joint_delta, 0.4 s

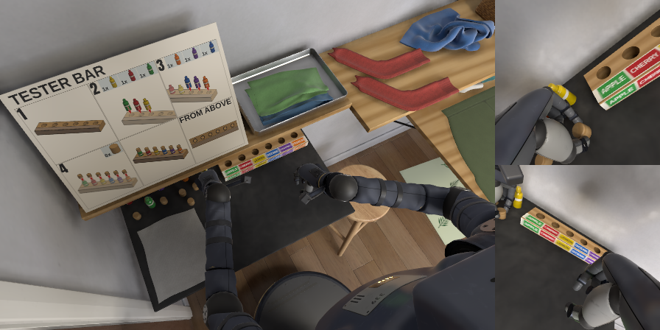R joints 18 35 -52 116 6 -74 66, 456 -112 113, 1 14 -99, 100 -7 0, 10, tips 15 29 124, 15 65 125, 6 43 74, -10 40 66, -21 39 59. L joints 27 10 -31 68 5 -54 28, 620 131 28, -1 0 -100, -100 3 1, 8, tips 15 -31 124, 15 -63 125, 6 -45 63, -10 -42 56, -22 -42 51. Torso joints 820. Base. Camera 200 219 1085, 38 -20 -90, -47 -88 0

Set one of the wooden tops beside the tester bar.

R500500500500500500500501t500499500i500500500m500500500r500500500l500500499 L502495500487496511501492t501489497i502511497m500500501r500500500l500500500 B500500500
